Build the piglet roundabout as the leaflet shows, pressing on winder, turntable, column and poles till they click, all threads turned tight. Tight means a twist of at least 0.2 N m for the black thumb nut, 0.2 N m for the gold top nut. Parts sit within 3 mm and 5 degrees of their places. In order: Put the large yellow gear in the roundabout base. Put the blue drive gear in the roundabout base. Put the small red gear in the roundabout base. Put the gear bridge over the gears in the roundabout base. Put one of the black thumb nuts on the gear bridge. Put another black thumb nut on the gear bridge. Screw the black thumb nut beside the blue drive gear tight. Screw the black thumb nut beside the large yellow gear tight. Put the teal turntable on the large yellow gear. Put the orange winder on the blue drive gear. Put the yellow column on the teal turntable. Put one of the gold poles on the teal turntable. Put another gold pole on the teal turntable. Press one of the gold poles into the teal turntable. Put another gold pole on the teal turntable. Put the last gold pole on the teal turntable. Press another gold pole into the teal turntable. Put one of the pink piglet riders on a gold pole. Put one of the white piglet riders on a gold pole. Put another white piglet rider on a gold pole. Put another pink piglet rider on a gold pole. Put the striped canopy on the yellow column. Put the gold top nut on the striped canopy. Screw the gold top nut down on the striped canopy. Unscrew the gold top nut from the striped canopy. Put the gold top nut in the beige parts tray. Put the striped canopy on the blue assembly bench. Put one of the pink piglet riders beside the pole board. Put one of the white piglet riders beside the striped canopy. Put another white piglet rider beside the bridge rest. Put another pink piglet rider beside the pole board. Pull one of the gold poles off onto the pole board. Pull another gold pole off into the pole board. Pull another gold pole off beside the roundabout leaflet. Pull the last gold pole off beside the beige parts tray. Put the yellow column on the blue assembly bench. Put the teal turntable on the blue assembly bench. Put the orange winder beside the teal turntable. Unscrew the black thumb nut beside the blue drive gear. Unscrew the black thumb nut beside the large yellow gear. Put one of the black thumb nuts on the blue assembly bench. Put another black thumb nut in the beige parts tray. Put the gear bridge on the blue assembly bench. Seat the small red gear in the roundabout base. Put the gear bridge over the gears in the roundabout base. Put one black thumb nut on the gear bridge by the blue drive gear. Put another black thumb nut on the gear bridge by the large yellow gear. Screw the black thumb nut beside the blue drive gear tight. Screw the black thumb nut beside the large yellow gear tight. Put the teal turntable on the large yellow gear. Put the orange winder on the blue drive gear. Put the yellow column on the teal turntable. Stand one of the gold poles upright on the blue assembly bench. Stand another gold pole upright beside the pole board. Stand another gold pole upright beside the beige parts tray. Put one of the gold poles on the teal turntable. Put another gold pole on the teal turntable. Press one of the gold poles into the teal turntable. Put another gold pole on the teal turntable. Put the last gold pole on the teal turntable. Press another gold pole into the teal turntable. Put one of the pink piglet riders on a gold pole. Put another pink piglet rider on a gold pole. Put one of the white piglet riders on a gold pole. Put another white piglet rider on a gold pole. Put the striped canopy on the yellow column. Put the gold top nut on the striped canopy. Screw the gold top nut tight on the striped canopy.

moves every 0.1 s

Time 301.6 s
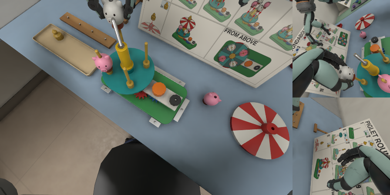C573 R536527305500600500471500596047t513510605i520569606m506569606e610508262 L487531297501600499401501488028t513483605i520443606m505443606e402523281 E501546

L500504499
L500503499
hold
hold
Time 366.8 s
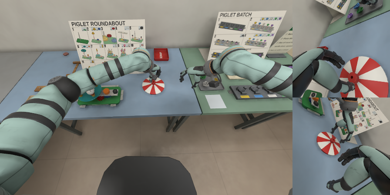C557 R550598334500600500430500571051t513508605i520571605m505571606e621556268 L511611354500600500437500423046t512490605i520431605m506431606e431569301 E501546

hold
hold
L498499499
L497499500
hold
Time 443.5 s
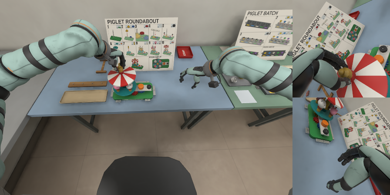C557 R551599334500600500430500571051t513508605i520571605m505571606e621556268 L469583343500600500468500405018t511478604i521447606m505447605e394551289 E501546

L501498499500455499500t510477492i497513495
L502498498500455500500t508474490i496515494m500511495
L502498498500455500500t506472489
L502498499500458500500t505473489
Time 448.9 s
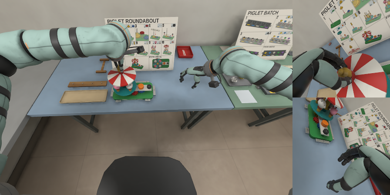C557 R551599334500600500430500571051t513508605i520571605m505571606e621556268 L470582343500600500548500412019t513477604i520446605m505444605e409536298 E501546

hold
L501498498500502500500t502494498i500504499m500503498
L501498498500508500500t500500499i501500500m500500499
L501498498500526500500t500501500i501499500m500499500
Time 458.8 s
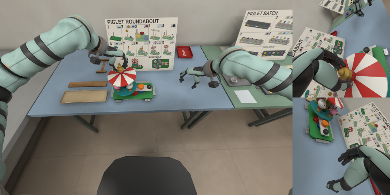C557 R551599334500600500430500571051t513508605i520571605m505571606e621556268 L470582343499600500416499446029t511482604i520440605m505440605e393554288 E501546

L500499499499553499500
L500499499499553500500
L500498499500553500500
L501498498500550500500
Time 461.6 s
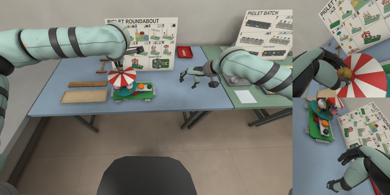C557 R550599334500600500430500571051t513508605i520571605m505571606e621556268 L470582343501600500548500412019t509477604i520445605m505445604e409535298 E501546

Lt507488497i499508498
hold
L501497500500501500500t505491498i499506499m500504499
L502497500500503500500t501497500i500502500m500501500
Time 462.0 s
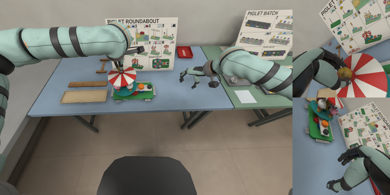C557 R551599334500600500430500571051t513508605i520571605m505571606e621556268 L470582343500600500548500412020t510477604i520445605m505446604e410535298 E501546

L502498499500509500500t499500500i500499500m500499500
L502498499500526500500t499501500m500498500
L501499499499544500500t500502499i500498499
L499499499500551500500t500502500i500497500m500499500
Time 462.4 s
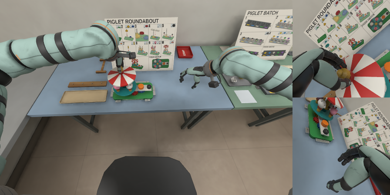C557 R550599334500600500430500571051t513508605i520571605m505571606e621556268 L470582343500600498502498400024t510479604i520443605m505443605e402542295 E501546

L498498499501553499500t500503500i500497500m500498499
L498499499500554499500t500503500
L499499499500553499500i500499500m500499500
L499499500500552499500t502501500i500499500m501499501
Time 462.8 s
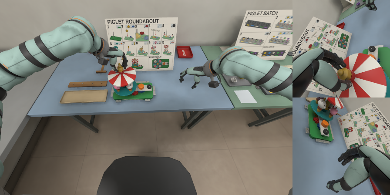C557 R551599334500600500430500571051t513508605i520571605m505571606e621556268 L470582343499600499429499430029t509483604i520441605m504441604e393551288 E501546

L500499500500553499500i500499500m501499501e510519505
L500499499500553499500t502500500i500499500
L500499499500553500500t502500500m500499500
L500498499500553500500
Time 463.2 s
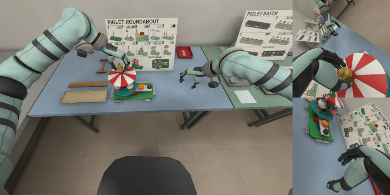C557 R551599334500600500430500571051t513508605i520571605m505571606e621556268 L470583343499600500400499503030t512483604i520440605m505440605e399557292 E501546

L501498499499550500500
L501498499500531500500
hold
L499499498500502501500
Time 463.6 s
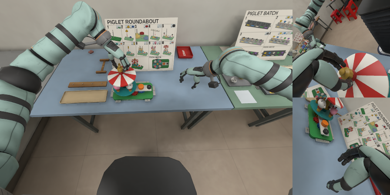C557 R550599334500600500430500571051t513508605i520571605m505571606e621556268 L470582343500600500408500540030t512483604i520440605m505439605e408555297 E501546

hold
hold
L499498499t500498500i500502500m500502500
L499497498t500495500i500504500m500505500
Li500504500
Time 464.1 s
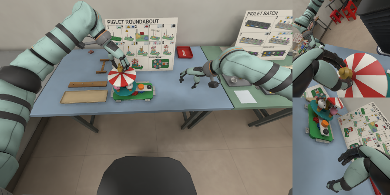C557 R551599334500600500430500571051t513508605i520571605m505571606e621556268 L470582343500600500408500540027t513481604i520441605m505441605e408555298 E501546

L499498499500496500500t500496500i500504500m500505500
L500499499500476500500t500498500i500499500m501500500
L500499498500456500500t501494499i500501500m500501500
L499498498500448500500t502490498i500503499m500502499
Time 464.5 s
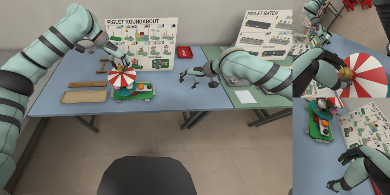C557 R550599334500600500430500571051t513508605i520571605m505571606e621556268 L470582343499600499400499507023t512480605i520443605m506444605e401556293 E501546

L499498498500446500500t502489497m499504498e474497483
L500498498501445499500t502489497i499505499
L501498499501445499500m500504498
L501498499501446499500t503488497i499507498m500506498
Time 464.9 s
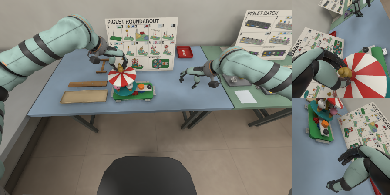C557 R551599334500600500430500571051t513508605i520571605m505571606e621556268 L470582343499600499428498431020t511477604i520444605m505445604e392551288 E501546

L501498499501446500500
L501498499501445500500
L501498499501445500500
L501498499501445500500
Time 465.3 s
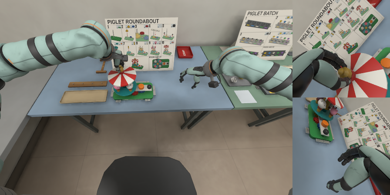C557 R551599334500600500430500571051t513508605i520571605m505571606e621556268 L470582343501600499502499400019t511477604i520445605m505445604e399542293 E501546

L501497499501449501500
L501497499501469501500
L501497499501489501500
hold
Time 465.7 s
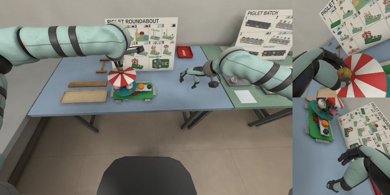C557 R550599334500600500430500571051t513508605i520571605m505571606e621556268 L470582343501600500549500413019t510477604i520445605m505445605e409534298 E501546

hold
L501498499500503500500t504491498i499504499m500504499
L501498499500509500500t501497500i500501500m500501500
L501498499500526500500t500501500i500499500m500499500
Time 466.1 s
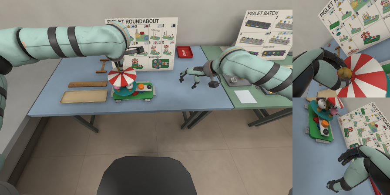C557 R551599334500600500430500571051t513508605i520571605m505571606e621556268 L470582343500600500543500410020t511477604i520444605m505445605e408535298 E501546

L501498499499544500500i500499500m500499500
L499499499500551500500t500502500i500498500m500499500
L499499499501553499500t500502500i500497500m500499499
L499499499500554499500t499503500i500498500m500498500e479525484
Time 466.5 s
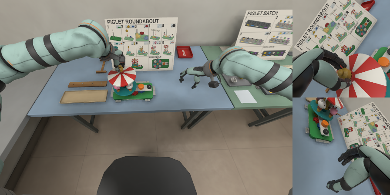C557 R551599334500600500430500571051t513508605i520571605m505571606e621556268 L470582343500600499472499404025t510480604i520442605m505442605e395546290 E501546

L498499499500553500500m500498500
L499499500500553499500t500502500
L500499500500553499500t501501500i500499500m500499500
L500499499500553499500t502501500i500498500m500499500
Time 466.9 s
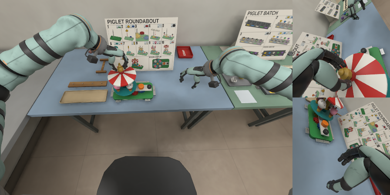C557 R551599334500600500430500571051t513508605i520571605m505571606e621556268 L470582343499600500411499454028t510482604i520441605m505441605e394553289 E501546

L500498499499553500500e528511518
L500498499499553500500t502500500m501499500
L501498498500550500500
L501498498500531500500
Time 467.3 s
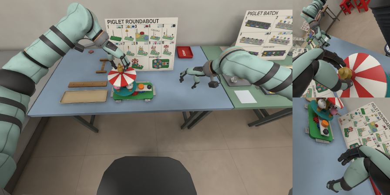C557 R551599334500600500430500571051t513508605i520571605m505571606e621556268 L470582343500600500405500531030t512482604i520439605m506440605e406556296 E501546

hold
L499499498500502501500
hold
hold
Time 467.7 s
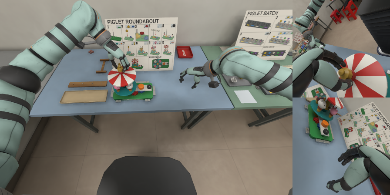C557 R551599334500600500430500571051t513508605i520571605m505571606e621556268 L470582343500600500408500540030t513482604i520439605m506439605e408555298 E501546

Lt500498500i500502500m500503500
Lt500495500i500504500m500505500
L500498499
L500498499501496500500t500499500i500504500m500504500
L500499499500477500500i500499500m499500500
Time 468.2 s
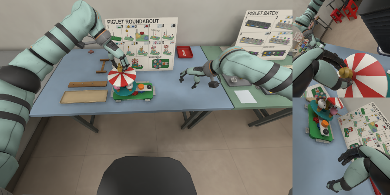C557 R551599334500600500430500571051t513508605i520571605m505571606e621556268 L470582343499600500407499537024t513480605i520443605m506444605e408555297 E501546

L499499499500456500500t500495499i500501500m499501499
L499498498501448500500t501489498i499503500m500503499
L499498498501446499500t501486497i499505499m500505498
L500498498501446499500
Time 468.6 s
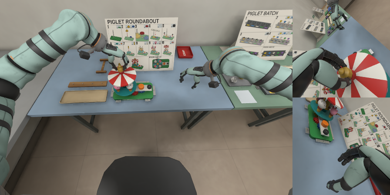C557 R551599334500600500430500571051t513508605i520571605m505571606e622556268 L470582343499600500406499465020t511478604i520444605m505445605e395554289 E501546

L501498498501446499500t503487497i500506498m500507498
L501498498501446499500e500485501
L501498499500445499500
L502498499500445500500t504487497i499505499
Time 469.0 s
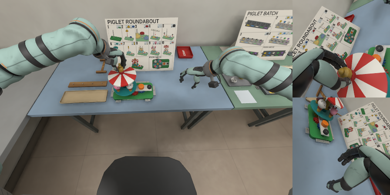C557 R551599334500600500430500571051t513508605i520571605m505571606e621556268 L470582343500600499462499408019t510477604i520445605m506446605e394547289 E501546

L502498498501446500500
L502498499501446500500
L502498499501449501500
L502497499501468502500
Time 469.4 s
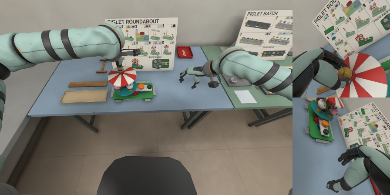C557 R551599334500600500430501571051t513508605i520571605m505571606e621556268 L470582343501600499540499408019t510477604i520445605m506445605e408536297 E501546

Lt505487497
L501498500
hold
Lt505490498i499504499m499505498
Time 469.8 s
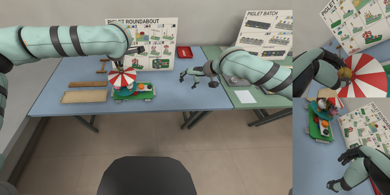C557 R551599334500600500430500571051t513508605i520571605m505571606e621556268 L470582343500600500548500413019t510477604i520445605m506445605e410534298 E501546

L501498500500502500500t501497499i500501499m500502499
L501498500500509500500t499500500i500499500m500499500
L501499499500526500500t500501500i500498500m501498500
L501499499500544500500t500501500i500498500m500498500
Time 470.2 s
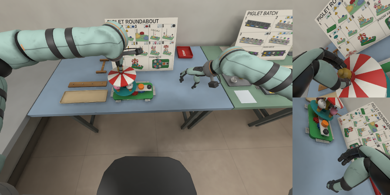C557 R550599334500600500430500571051t513508605i520571605m505571606e621556268 L470582343500600500531500405023t510479604i520444605m505443605e405537297 E501546

L499499499500552500500t501502500i500497500m500498500
L498499499500553500500t500504500i500497500m500497500
L498499499500553499500
L498499499500553499500
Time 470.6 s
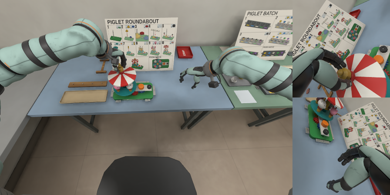C557 R551599334500600500430500571051t513508605i520571605m505571606e621556268 L470582343499600499453499412029t510482604i520440605m506440605e394548289 E501546

L499498499500553499500t501501500i500499500m500499500
L500498500500553499500t502500500e508519505
L500499500500554499500
L500499499499553499500
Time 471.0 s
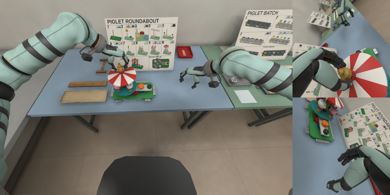C557 R551599334500600500430500571051t513508605i520571605m505571606e621556268 L470582343499600500404499473031t512483604i520440605m506439605e396555290 E501546

L501498499499553500500
L501498498500550500500t501500500
L501498498500531500500
hold
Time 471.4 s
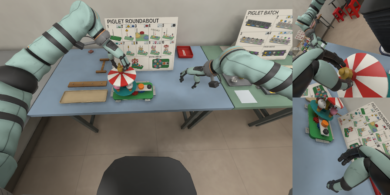C557 R550599334500600500430500571051t513508605i520571605m505571606e621556268 L470582343500600500408500538031t512483605i520439605m506439605e407554297 E501546

L499498498500502501500
hold
hold
Lt500497500i500502500m500503500
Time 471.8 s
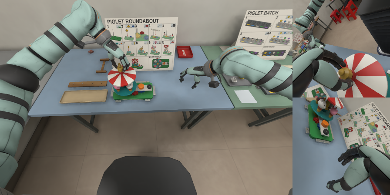C557 R551599334500600500430500571051t513508605i520571605m505571606e621556268 L470582343500600500408500540031t513483605i520439605m506439605e408554298 E501546

L499498500t500495500i500504500m500505500
Lt500495500m500505500
L500499498500496500500t500495500i500504500m500504500
L500499498500477500500t500499500i500499501m500501500
